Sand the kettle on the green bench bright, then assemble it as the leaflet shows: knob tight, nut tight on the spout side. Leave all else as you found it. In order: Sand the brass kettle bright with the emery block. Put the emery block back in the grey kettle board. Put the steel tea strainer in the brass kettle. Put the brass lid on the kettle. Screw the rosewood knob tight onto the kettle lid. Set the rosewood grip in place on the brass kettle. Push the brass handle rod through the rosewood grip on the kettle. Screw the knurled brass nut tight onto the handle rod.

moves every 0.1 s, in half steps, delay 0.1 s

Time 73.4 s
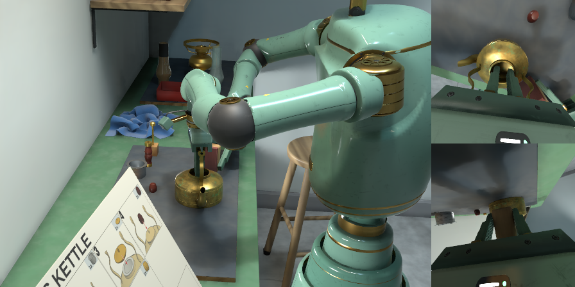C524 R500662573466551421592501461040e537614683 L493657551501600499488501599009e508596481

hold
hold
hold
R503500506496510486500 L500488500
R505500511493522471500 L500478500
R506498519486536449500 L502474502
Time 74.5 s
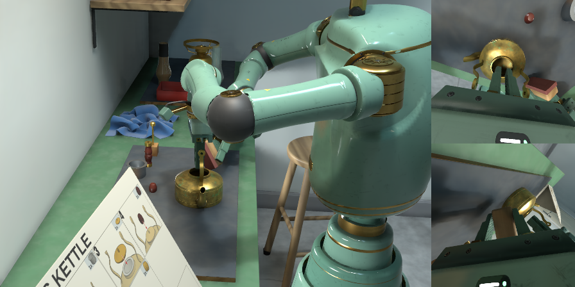C524 R502662581468562428537438431040e545618688 L493652551500600499488501599010e508593481

R509498529481564428500e521508512
R509500529484564429500
R509500529484566429500
R510500531484568429500
R510498531484570433500
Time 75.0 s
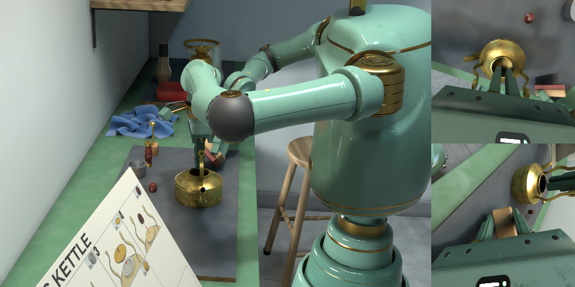C524 R505662589472571436449432447040e551620690 L493652551500600499488501599010e508593481

R509498529486572435500
R509500529489574437500
R509500529489574439500
R509502525489572441500
R508506519492566445500
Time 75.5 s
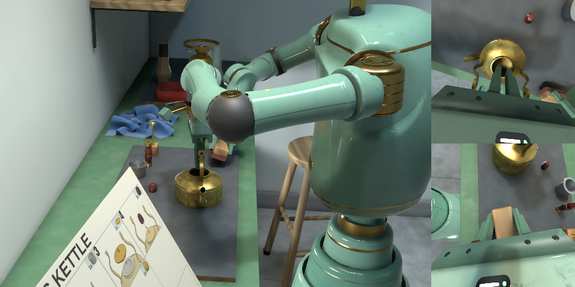C524 R507662597476579444403477509040e556623691 L493652551500600499488501599010e508593481

R506516513496542464500
R503526512498518486500
R503528508
R502520502
hold
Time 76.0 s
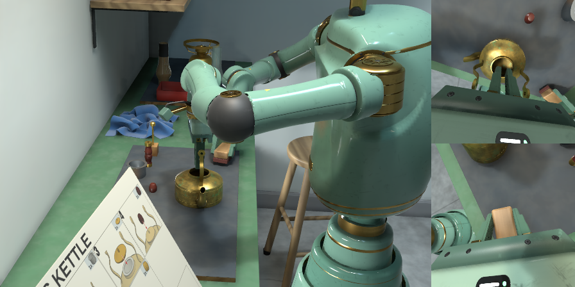C524 R509668601480582447406499535040e558625691 L493652551500600499488501599010e508593481

R500502500500500500520
hold
hold
hold
hold
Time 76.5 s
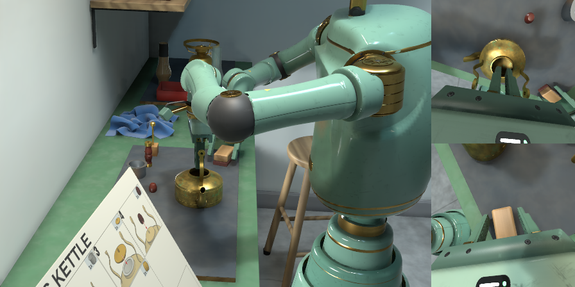C524 R508668601480582447406499535060e558625691 L493652551500600499488501599010e508593481

hold
R505488507 L500482500500502502503
R506474513500500500496 L500460500500502504511
R498464514504494502500 L500430502503504506500
R481462508510484501491 L496410496505508507509
R452470489516472502500 L481414472506514513500
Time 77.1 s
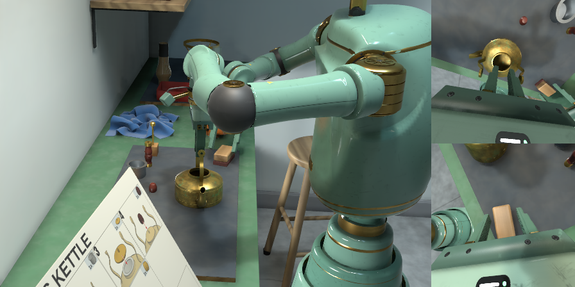C524 R507662603482584449404498529047e555621692 L493638551496600501492498600030e508585479

R428482468523462503491 L464438448507520521500
R417486457527458505500 L453482427505522526500
R415486458529456505490 L448522415505524530500
R413486460529456505500 L445540412505524530500
R413486460529456507491 L448546413505522528500
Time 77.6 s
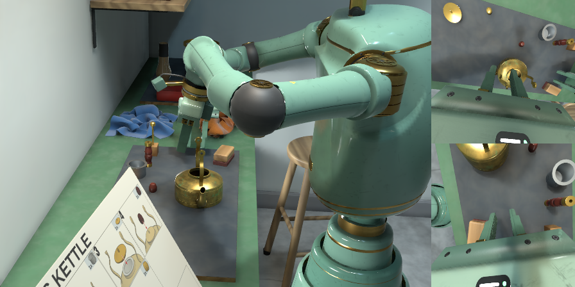C524 R488658594495593463400492494028e532615677 L482634534476597509511494599030e517583464

R413486462529456507500 L450546415505522526500
R411486462529456507490 L450546415505522528500
R409486462529454507500 L448546415505520528500
R413486464529454507500 L448546415505520528500
R424490469525460507500 L450544415505522530500
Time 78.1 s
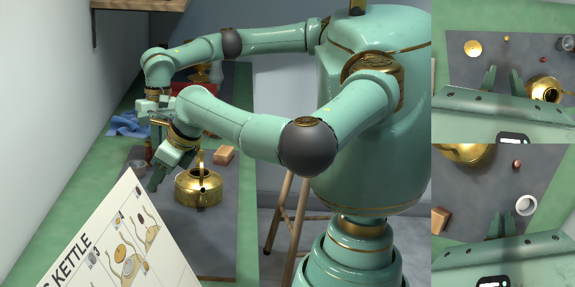C524 R464655584502599489413496451009e513598647 L467647511456588520533495594030e535592446

R438496473517470506500 L452544419505522530500
R464508484509486505500 L456540433505518526500
R481520492504496504503 L462534448504514520500
R492518499500500502503 L470528471501508512500
R498506500500500502495 L479524490
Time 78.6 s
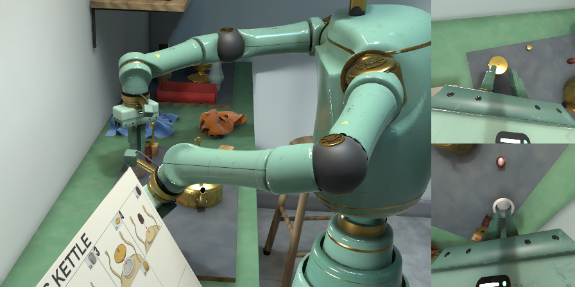C524 R452657578500600500423500436012e511594620 L455658493443575532550501587030e546597440

L488514499
hold
hold
hold
hold
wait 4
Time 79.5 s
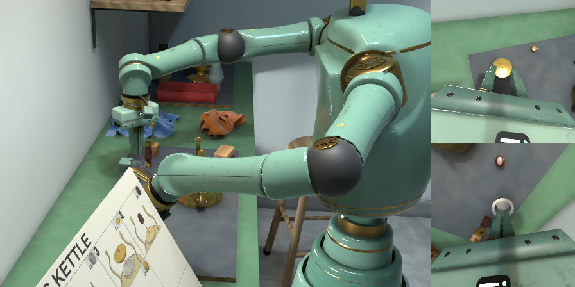C524 R452657578500600500423500436003e511594620 L453660493442575532550501587030e545598441

hold
R502498500 L502498502
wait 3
R502510500 L493508505502500500492
R502522500 L485518508502500500486
R500530500500500498500 L481524510
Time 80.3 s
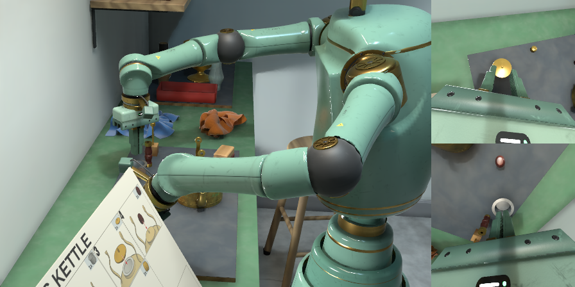C524 R452658578499600500423500436003e511594620 L453661493442575533550500587026e544598441

R500530502 L481524512
R500526500 L483520510
R502520500 L489516507
R502510500 L495508505
R500502502498500500522 L498502502500500500484
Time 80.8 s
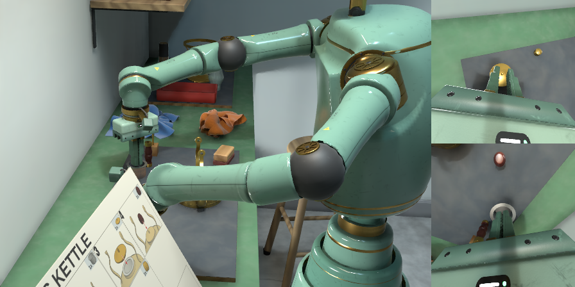C524 R452666578501600500423501436003e512599617 L448668496443575533550500587016e539602445

R500498500498502500500 L500498500
R502498500500504500500
hold
hold
hold
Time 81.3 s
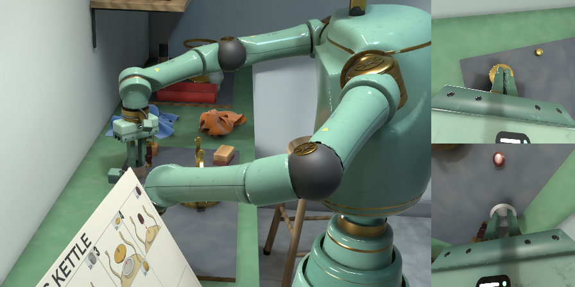C524 R452666578501600500422500437018e512599618 L447668496443575533550500587003e539602445

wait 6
R500484500
R500466500
R500446502500496500500
R502428502500492500500
R504410500500486500500
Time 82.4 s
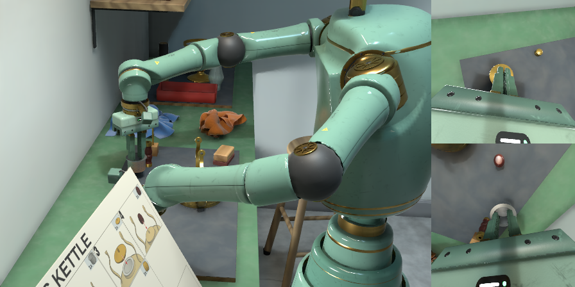C524 R452659578500600500423500436018e511595619 L447668496443575533550500587003e539602445

R509398495500480500500
R528404483500470500500
R549418470500458498500e501454522
R570442458500448498500e500468520 Le498492500
R581462448500440498500e502476514
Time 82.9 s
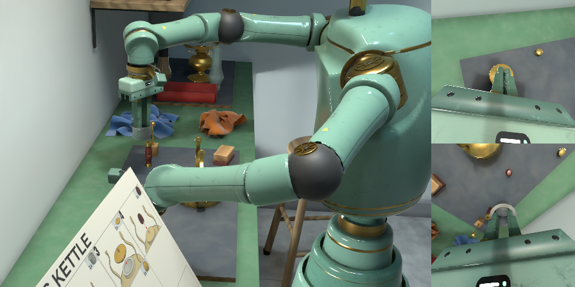C524 R460633574500600500445500417018e510579626 L447668496443575533550500587003e538602445

R590474441500438498500
R592482441500442498500
R592488441500438498500
R588498443500434498500
R577524451500444500500
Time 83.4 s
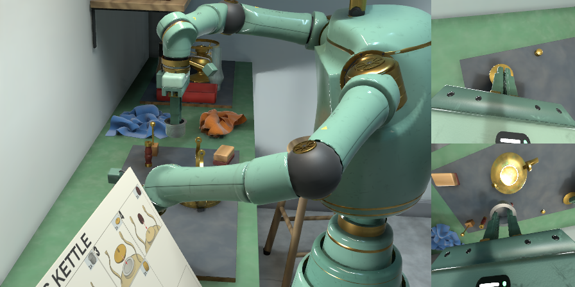C524 R481628560500600500493500400018e511575626 L447668496443575533550500587003e538602445

R560550461500458500500
R534564478500474498500
R511562495500486498500e498546496
R502552502
R502538502500498500500
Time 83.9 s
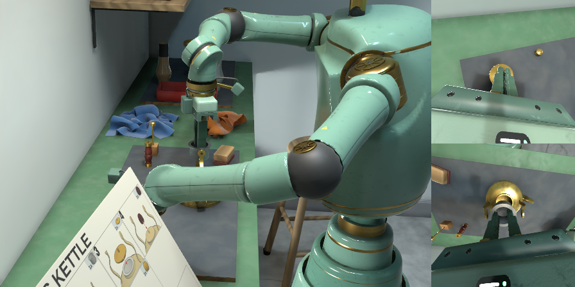C524 R493640551500600500528500404018e510581622 L447668496443575533550500587003e538601445

R502520500
hold
hold
hold
hold
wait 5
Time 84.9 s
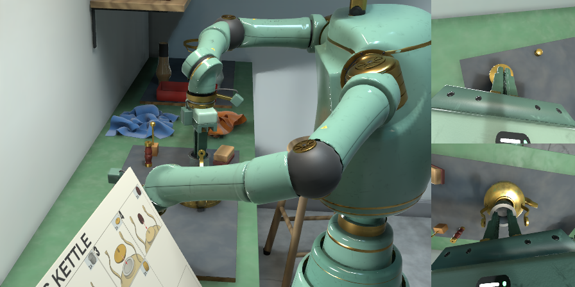C524 R493645552500600500528500404018e510585622 L447668496443575533550500587003e538601445

hold
R502502498
R502506496
R502508496
R502508498
R500510498
R500510500
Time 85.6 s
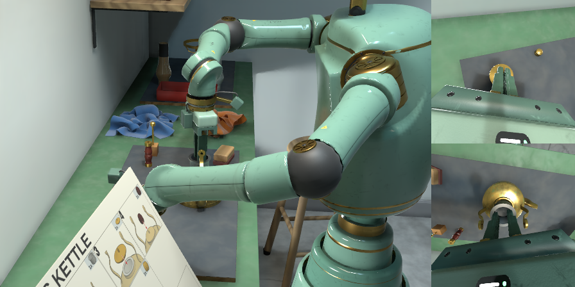C524 R494647551500600500528500404018e511586620 L447668496443575533550500587003e538601445

R502510500
R502510502
R502510500
R500510500
R500510500
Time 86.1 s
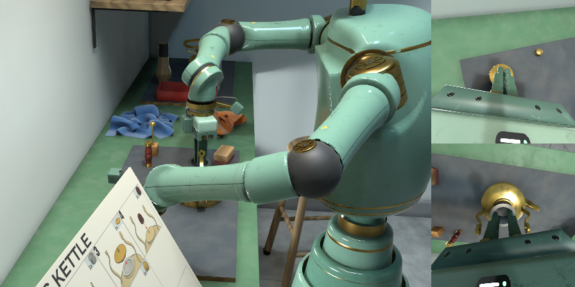C524 R494650551500600500528500404018e511588620 L447668496443575533550500587003e538601445

R500508502
R502508500
R502510500
R502510500
R502510502
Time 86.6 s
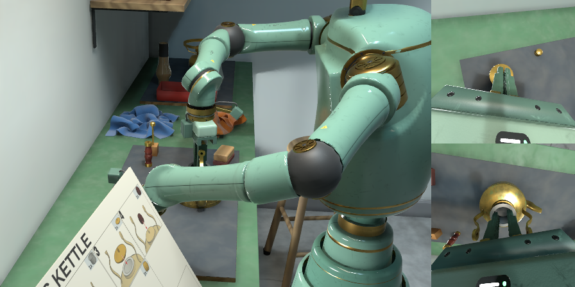C524 R493653551500600500528500404018e511590620 L447668496443575533550500587003e538601445

R502510502
R500510500
R500508500
R502508500
R502508500
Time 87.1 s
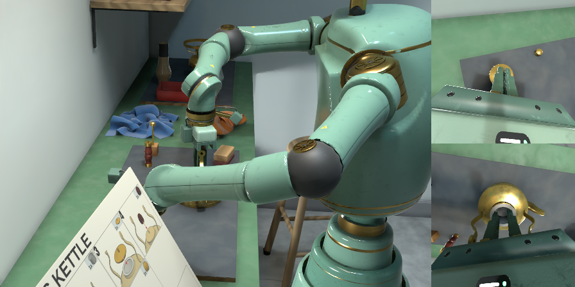C524 R493656551500600500528500404018e511591620 L447668496443575533550500587003e538601445

R502498500
hold
hold
hold
hold
hold
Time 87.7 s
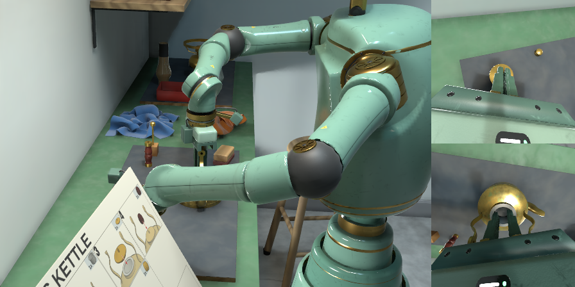C524 R494656551500600500528500404018e511591620 L447668496443575533550500587003e538601445

hold
R500500502500500500491
R500500502498500500491
hold
R500498500500500500500
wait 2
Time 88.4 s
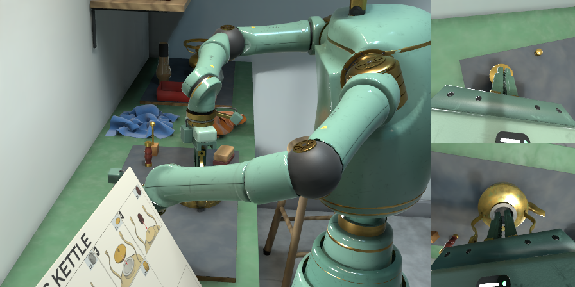C524 R493656551500600500528500404008e511591620 L447668496443575533550500587003e538601445

R502500500500500500503
R502500500500500500503
R502498500500500500496
hold
hold
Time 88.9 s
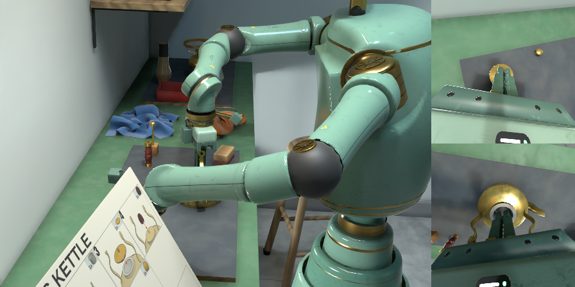C524 R494656551500600500528500404004e511591620 L447668496443575533550500587003e538601445

hold
R500484502 L500484500
R500464502500502500500 L502470504500504500500
R500438500498512502500 L515464522494522497500
R500416500495524505500 L529464541487544493500
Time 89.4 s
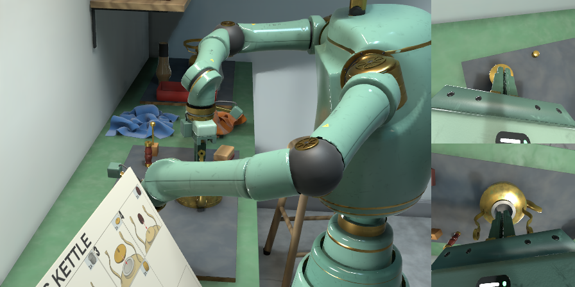C524 R493649551500600499525499403004e510587621 L449663498446576535555501583003e538599445

R500402504493532507500 L539466560483564490500
R499400512493538507500e501454526 L549468571478578486500
R500412530487552506500e500472548 L553470574478586486500
R498430551481570506500e501488576 L555468574478588486500
R498450571477582507500e505506598 L553468572482586486500
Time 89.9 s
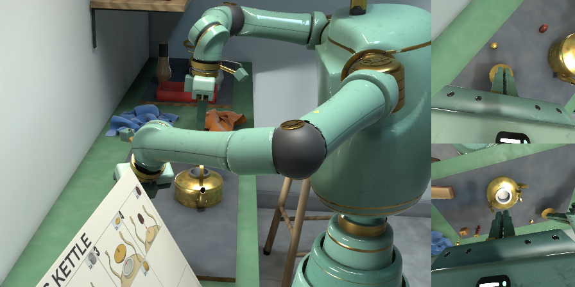C524 R493625557491599490480488403004e510577633 L461655515484588545596504527003e529593451

R498464583473588507500e511524608 L553466570488586487500
R499472591470590503500e519534611 L555466572505586487500
R499476595468590502500e529536609 L555464574516586486500
R499476595464588498500e541540606 L553462570522586485500
R499476595459586495500e550548605 L552464566524586485500
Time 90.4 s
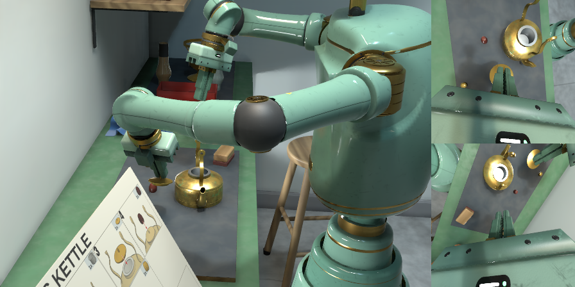C524 R492617579475594477422466448004e515583657 L474646532525586544590496457003e518589463

R497476595459586495500e555548594 L547472555522584485500
R497476595457586493500 L542478545521576488500
R497474595452582487500 L537486538513548492500
R499474593448576486500 L532496534505520495500
R500476591446574484500 L527508525502506498500
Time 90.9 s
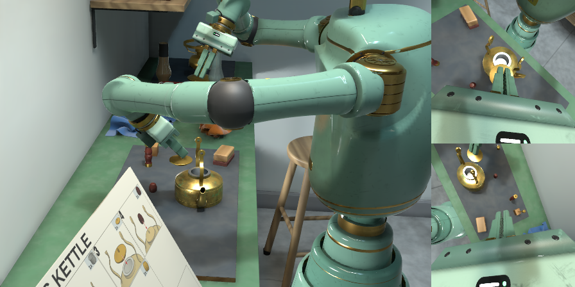C524 R491609607457583463413473541004e535598687 L486641547558575531548500412003e507587482

R498478587448570484500 L522516514
R498482569460554489500 L513512507
R499488544475534493500 L504504502
R498494520487516495500
R499498506496506498500
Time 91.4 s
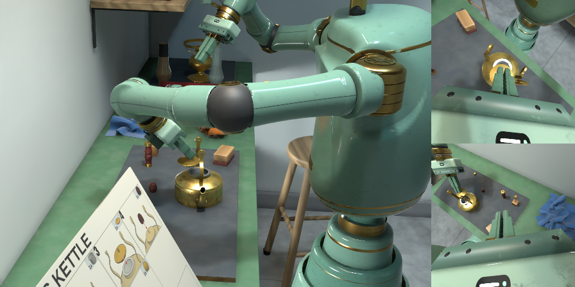C524 R491605623448574458437500578004e551604697 L489643549559575531547500412003e507589482

hold
hold
hold
L502500500
L504502502
L506504501
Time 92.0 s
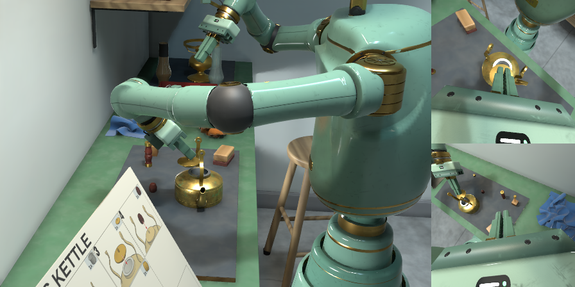C524 R491605623448574458438500579004e551604697 L489643549559575531547500412003e507589482

L508504503
L508504503
L508504503
L508506503
L508506503
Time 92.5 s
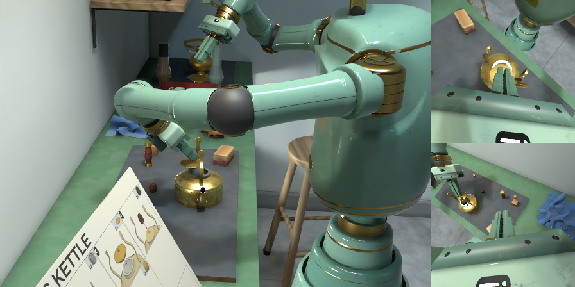C524 R491605623448574458438500578004e551604697 L491645550559575531547500412003e507591481

L508504503
L508504503
L508506503
L508506503
L508506503
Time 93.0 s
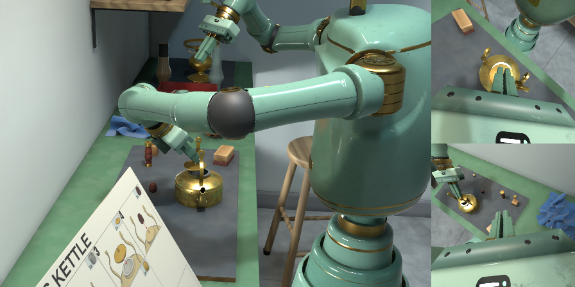C524 R491605623448574458438500578004e551604697 L493647550559575531547500412003e508592481

L510506503
L508506503
L506506503
L506506501
L504508500
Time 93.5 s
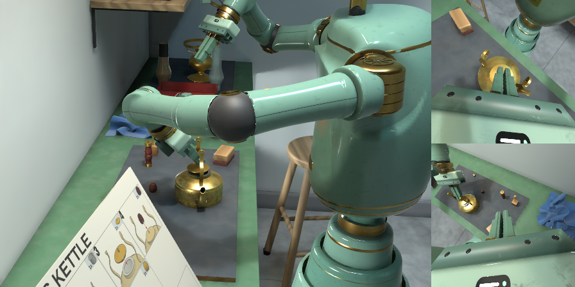C524 R491605623448574458438500578004e551604697 L494649551559575531547500412003e508593480

L502508500
L500510500
L500510500
L502510500
L502506500
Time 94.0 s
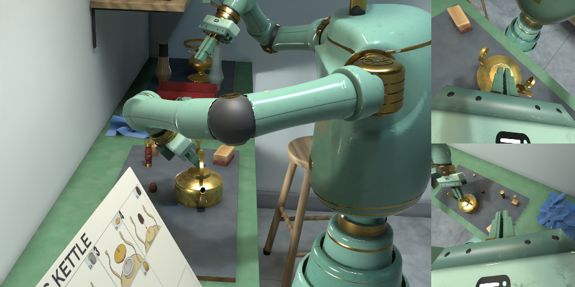C524 R491605623448574458438500578004e551604697 L495651551559574531547500412003e508594481

L502498500
hold
hold
hold
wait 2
L500500500500500500514
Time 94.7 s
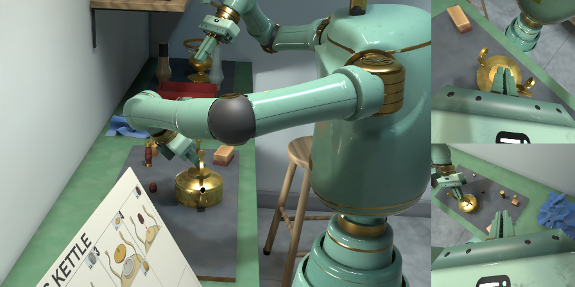C524 R491605623448574458438500578004e551604697 L495651551559575531547500412003e508594480

hold
hold
hold
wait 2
L493490495
L483482492498498502506
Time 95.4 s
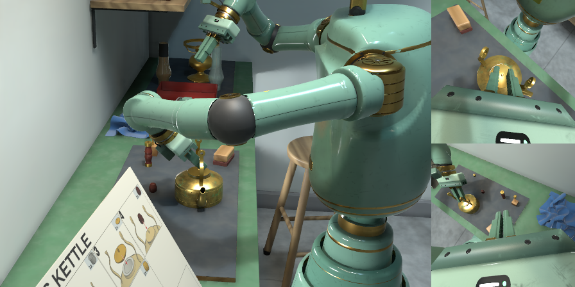C524 R491605623448574458438500578004e551604697 L494651551559575531547500412017e508594481

L464488498487488514500
L444502506477476527509
L429514514466466536500
L424524519461460543508
L426526519457458547500
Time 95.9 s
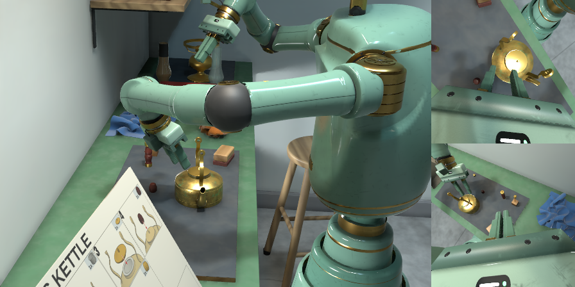C524 R491605623448574458438500578004e551604697 L479652553531592522567494426040e506588486

L431524514459458547504
L443520513468468538500
L457520511479478527500
L472522505489488513500
L488524501
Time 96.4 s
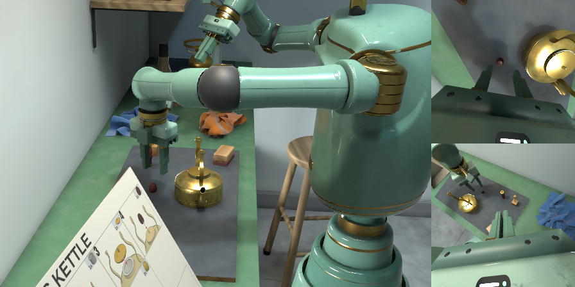C524 R491605623448574458438500578004e551604697 L465659556501600501585500447044e503585497

L498516500498500502500
hold
hold
hold
hold
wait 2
